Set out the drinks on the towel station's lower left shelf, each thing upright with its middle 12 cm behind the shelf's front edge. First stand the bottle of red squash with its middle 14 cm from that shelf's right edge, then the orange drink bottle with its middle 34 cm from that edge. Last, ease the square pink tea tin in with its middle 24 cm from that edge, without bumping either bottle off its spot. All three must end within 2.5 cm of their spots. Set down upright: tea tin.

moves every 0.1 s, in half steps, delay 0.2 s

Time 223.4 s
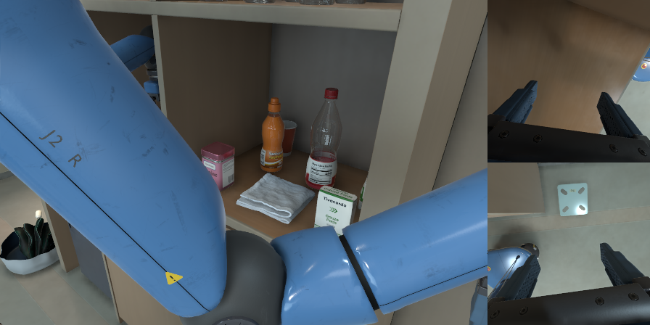C527 R580589309512599503584492446094e498559302 L446589484509600502450507414094e398543416

hold
R491498505501492496500 L493498498502506493500
R479496515501480489500 L484496496507514483500
R464494527499464482500 L469496493517522474500
R450490536499452475500 L455494491526528469500
R441488541498446473500 L447492489535534471500
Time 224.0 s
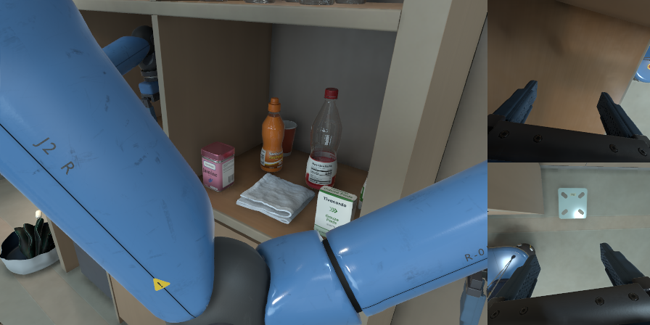C527 R576588312519598505590485460094e492562303 L443588483521598507443518420094e392550411

R440488543496444472500 L440488489542536475500
R441488545494442473500 L436488488549536483500
R439488546492442473500 L433490487553536494500
R437488548490442474500 L431492487552534505500
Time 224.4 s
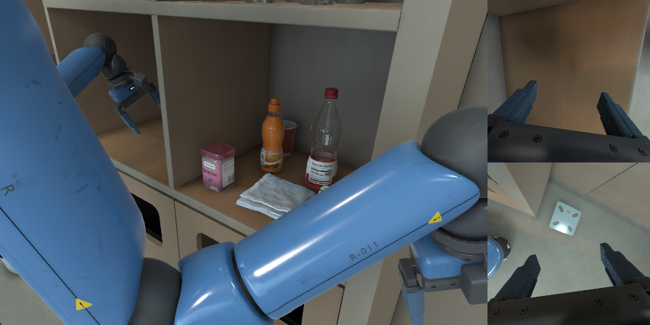C527 R564586321534593512594467495094e477568303 L431586481541588525433547443094e380561399

R436488551491442476500 L427492487551532516500
R437488553489442476500 L423492488549530525500
R437488555486442475500 L423492486547528530500
R443488559484442476500 L423492486545526537500
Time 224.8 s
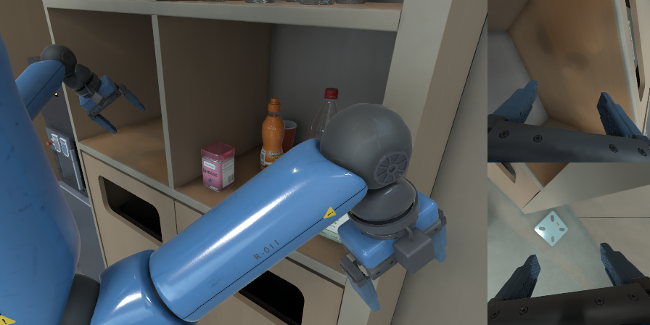C527 R549583333545586524575449543094e455571300 L413584478544576548417555489094e368569378

R448488564484444474500 L423492486542524542500
R457490572484444474500 L424492485536522543500
R463492578484444474500 L428492484530520545500
R472492586484444474500 L440494487525516541500
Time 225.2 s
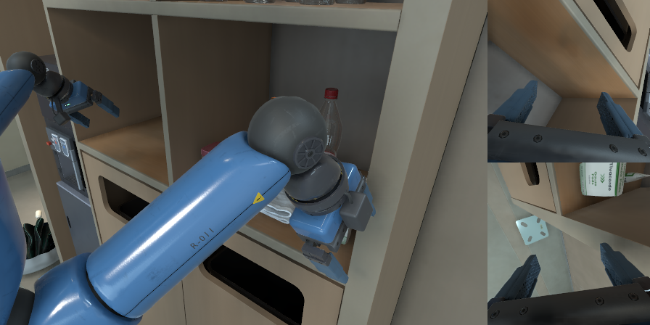C527 R537580347549580534538445575094e446571296 L396582474533569564406527520094e364571364

R477492590483444472500 L456496492518512532500
R483494595482446470500 L474498495508506520500
R488496600482446470500 L489500499502502508500
R492494605484446469500
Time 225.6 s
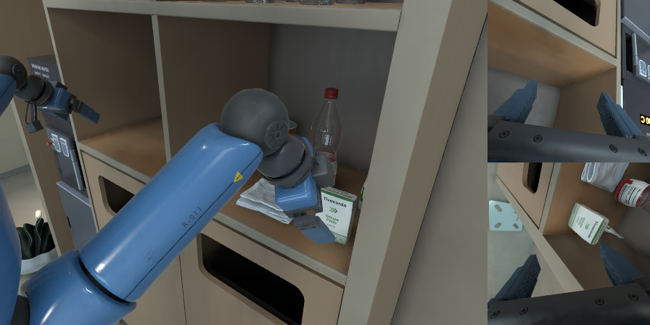C527 R532579364550575543497452588094e447571295 L386581472524567570405502531094e363571358

R496494606484448467500
R499496607484448467500
R500498609483448465500
R504498610484452467500
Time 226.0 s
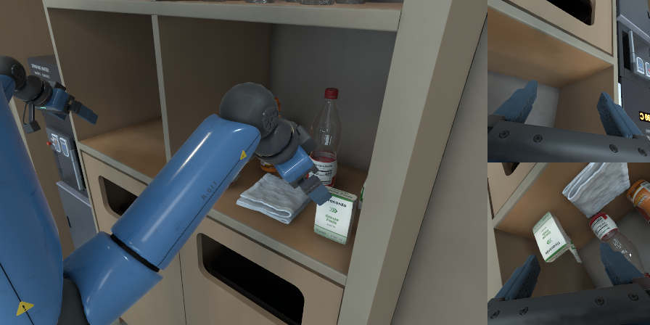C527 R530578390547569554447473580094e456571303 L386581472523567571405500531094e363571357

R510500608486456469500
R515502592491466476500
R521506569493480485500
R519504540498492494500
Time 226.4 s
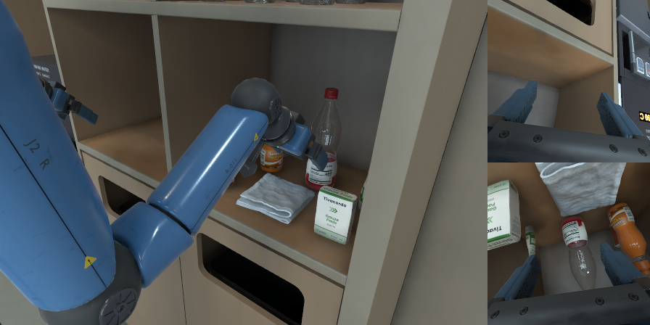C527 R532578413544565562420497560094e464569315 L386581472523567571405500531094e363571357

R508500514
hold
hold
R500498500500500500500
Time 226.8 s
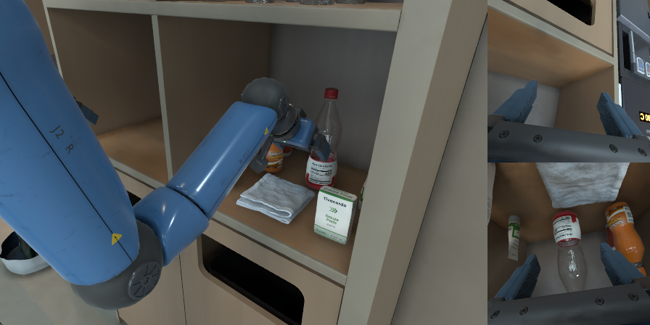C527 R534579419543564563418500557094e466568319 L386581472523567571405500531094e363571357

hold
hold
hold
hold
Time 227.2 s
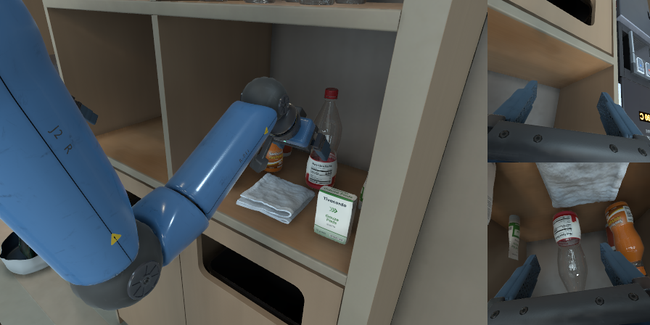C527 R534579419543564563418500557094e466568320 L386581472523567571405500531094e363571357

R503500503
R511502515
R522502531
R532504545
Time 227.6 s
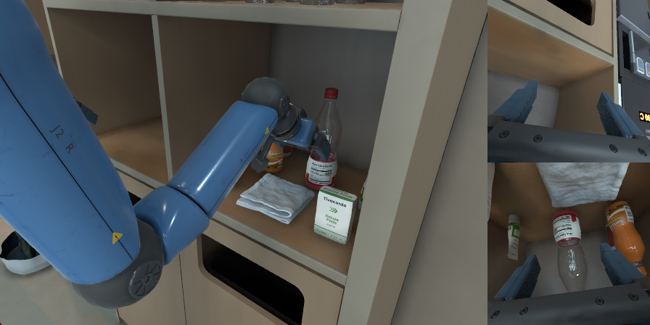C527 R535579420543564563418500557094e467567321 L386581472523567571405500531094e363571357

R540504555
R544502562
R544500564
R538498557
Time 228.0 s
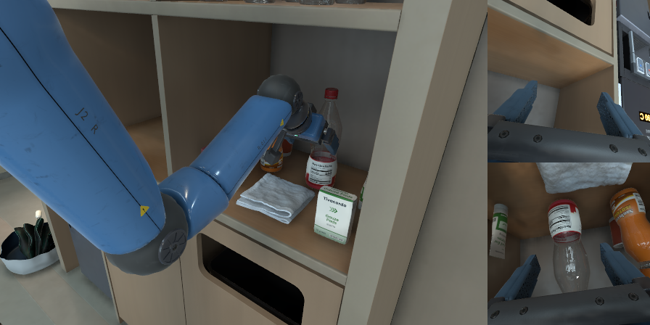C527 R543580432543564563418500557094e474563331 L386581472523567571405500531094e363571357

R533498546
R523498535
R516498524
R508498512
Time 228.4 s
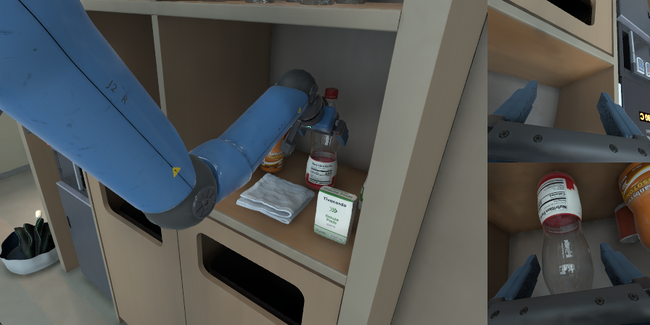C527 R550580442543565563418500557094e480557339 L386581472523567571405500531094e363571357

hold
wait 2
R500500500
R500500500500500500460
R500500500500500500460
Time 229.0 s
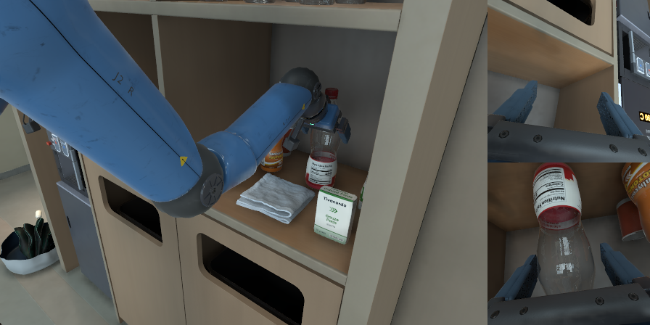C527 R552579444543564563418500557094e482555342 L386581472523567571405500531094e363571357

R500500500500500500460
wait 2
R500498500500500500460
R500500500500500500460
R498500501500500500490
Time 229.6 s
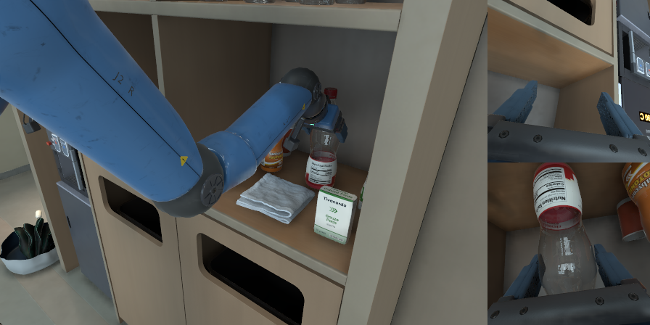C527 R552579444543564563418500557072e482555342 L386581472523567571405500531094e363571357

R498500501500500500490
R498500501500500500490
R500500500500500500490
hold
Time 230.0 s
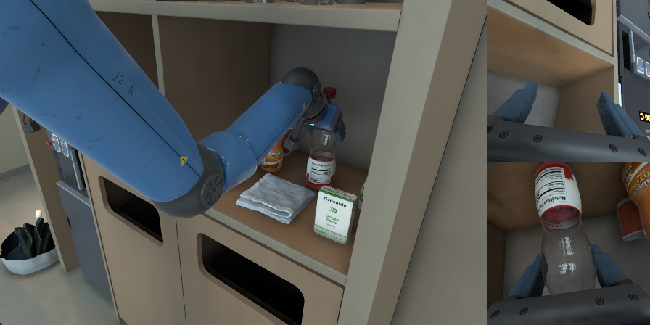C527 R552579444543564563418500557069e482555342 L386581472523567571405500531094e363571357

hold
hold
hold
hold
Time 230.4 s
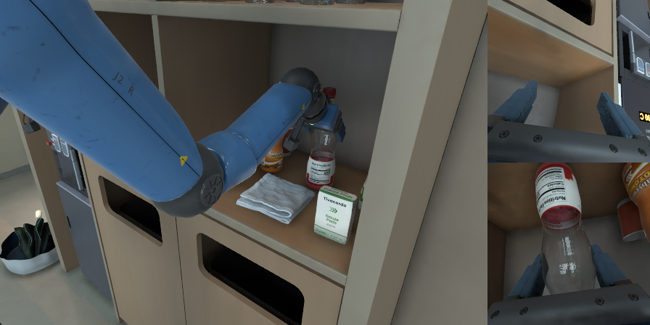C527 R552579444544564563418500557067e482555342 L386581472523567571405500531094e363571357

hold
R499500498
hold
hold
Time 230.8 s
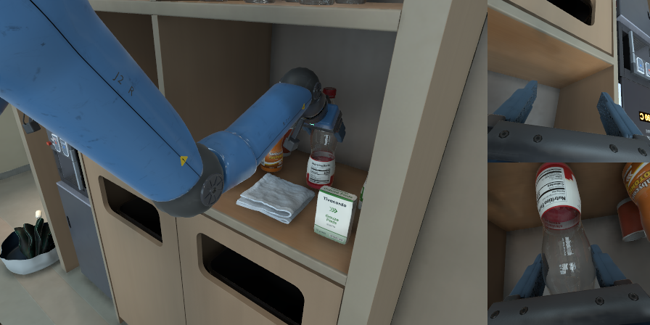C527 R552579444544564563418500557067e482555342 L386581472523567571405500531094e363571357

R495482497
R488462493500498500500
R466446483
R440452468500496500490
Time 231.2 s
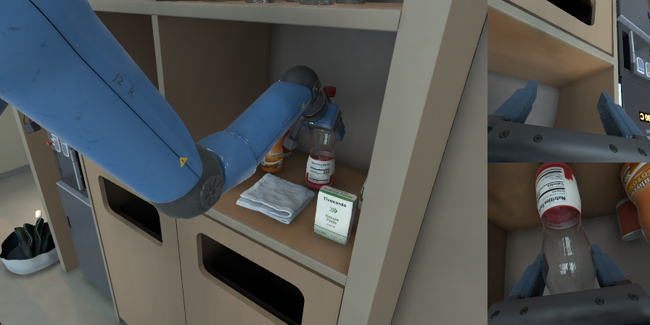C527 R551576444543564563417500556068e481555342 L386581472523567571405500531094e363571357

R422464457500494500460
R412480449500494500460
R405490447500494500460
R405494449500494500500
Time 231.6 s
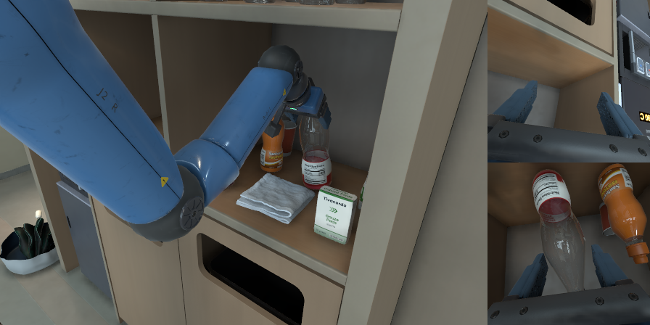C527 R535568435541564565415500553069e473562334 L386581472523567571405500531094e363571357

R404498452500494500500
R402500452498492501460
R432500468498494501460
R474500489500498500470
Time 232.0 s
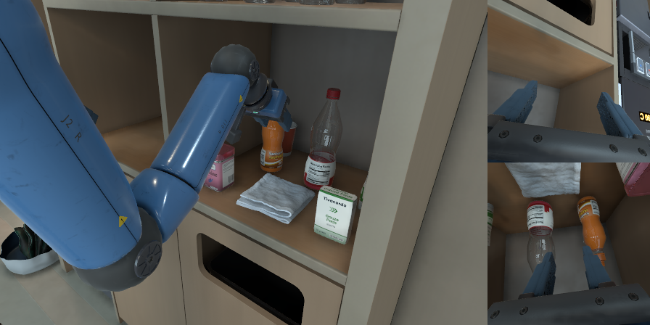C527 R514567424538564567413500549030e462568321 L386581472523567571405500531094e363571357

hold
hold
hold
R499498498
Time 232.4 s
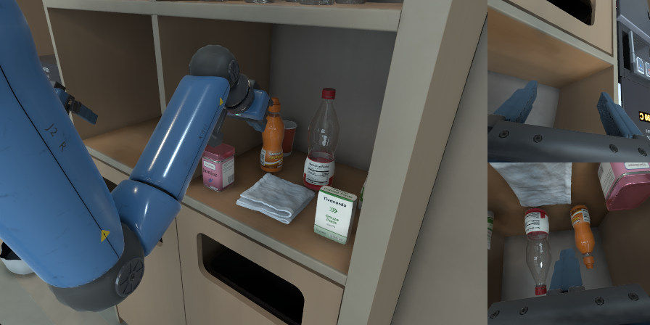C527 R510567423537564567412500548000e461569319 L386581472523567571405500531094e363571357

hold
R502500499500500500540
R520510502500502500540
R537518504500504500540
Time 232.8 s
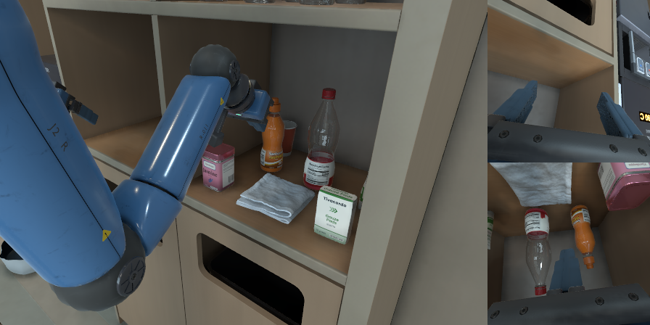C527 R511567423537564567412500548000e461569320 L386581472523567571405500531094e363571357

R545520505500504500540
R550522506500504500540
R550522506500506500540
R548522508500506500540
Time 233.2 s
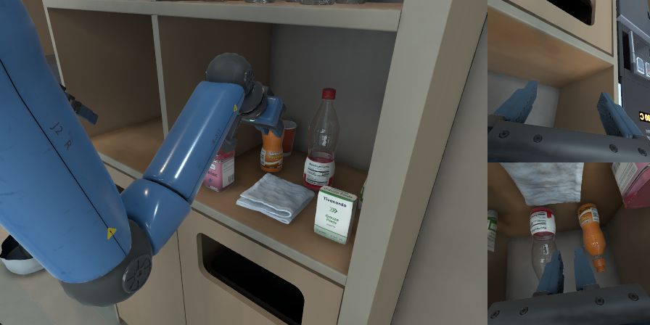C527 R520571424539564566414500551035e464568321 L386581472523567571405500531094e363571357

R548522508500504500540
R549520510500504500530
R550518514500506500500
R549518517
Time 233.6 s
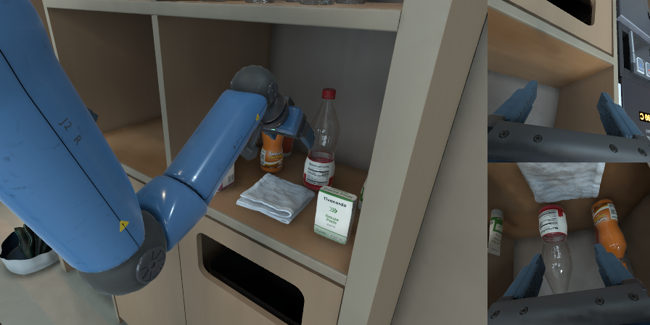C527 R531576426541564565416500554092e468566324 L386581472523567571405500531094e363571357

R546514522500504500500
R544512528
R538506536
R532500543
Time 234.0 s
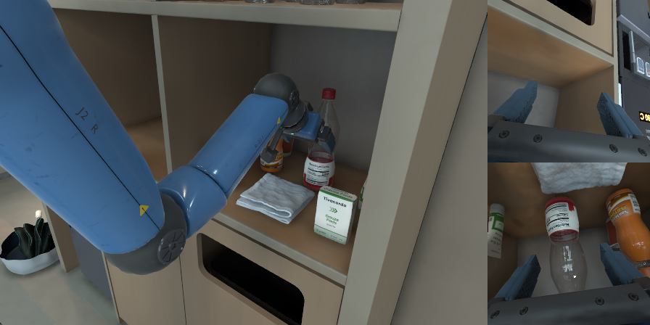C527 R542580431543564563417500556094e473563330 L386581472523567571405500531094e363571357

R530498543
R527500540
R523498533
R516498524
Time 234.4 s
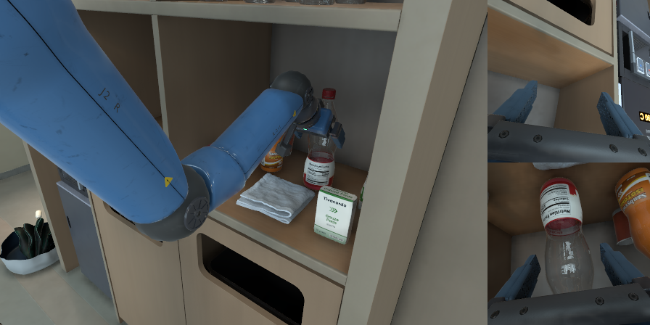C527 R548580439543564563417500556094e478559337 L386581472523567571405500531094e363571357

R508498512
hold
hold
hold
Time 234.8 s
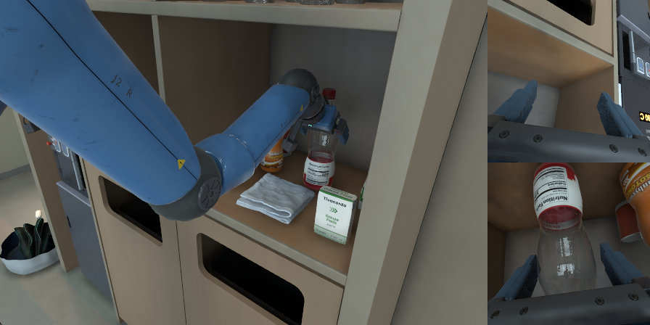C527 R551580444543564563417500556094e481556342 L386581472523567571405500531094e363571357

R499500498500500500460
R500500500500500500460
R500500500500500500460
hold
R500498500500500500460
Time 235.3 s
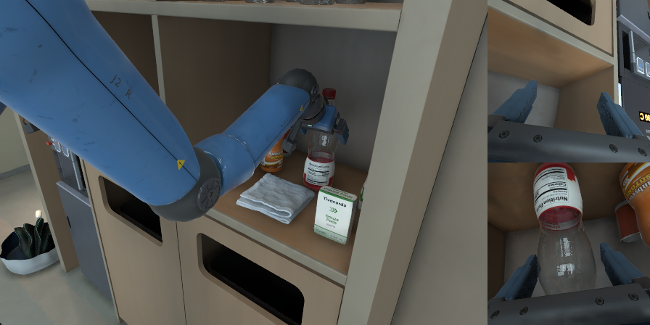C527 R551580444543564563417500556093e481556341 L386581472523567571405500531094e363571357

R498500501500500500460
R498500501500500500490
R498500501500500500490
R500500500500500500490
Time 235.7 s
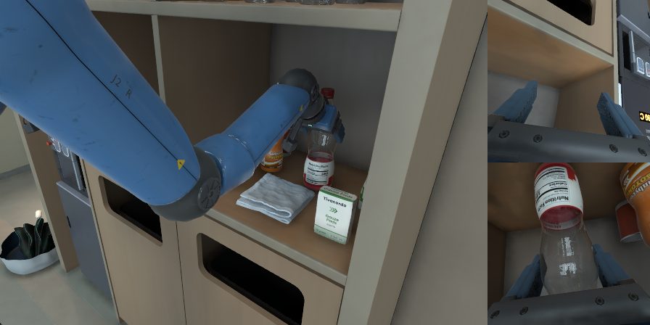C527 R551580444543564563417500556072e481556341 L386581472523567571405500531094e363571357

hold
hold
R500500500500500500490
R500500500500500500490
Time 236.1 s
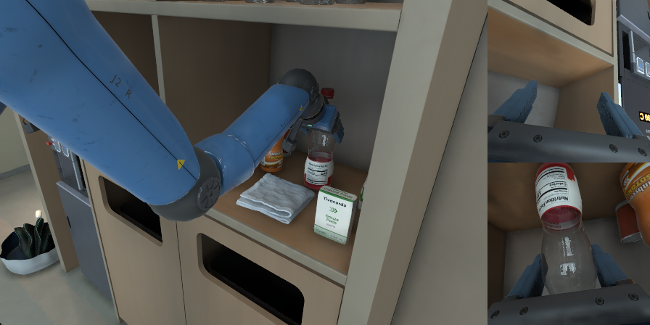C527 R551580444543564563417500556069e481556341 L386581472523567571405500531094e363571357

R500500500500500500490
hold
hold
R495480497
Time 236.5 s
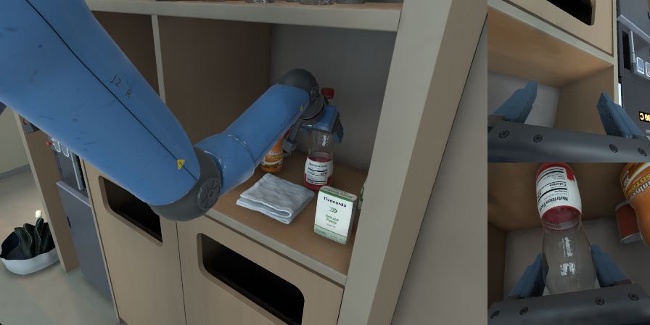C527 R551580444543564563417500556067e481556341 L386581472523567571405500531094e363571357

R488460493
R468446483500498500500
R443448469502496499500
R422460457502494499500
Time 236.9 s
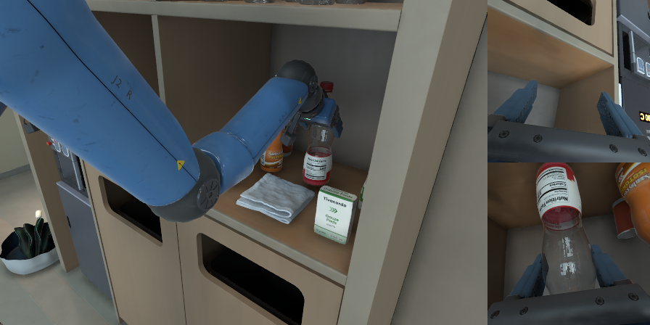C527 R549575443543565563417500556067e481556341 L386581472523567571405500531094e363571357

R410474450502494499500
R405484449500494500500
R406492451500494500500
R406496453502492499500
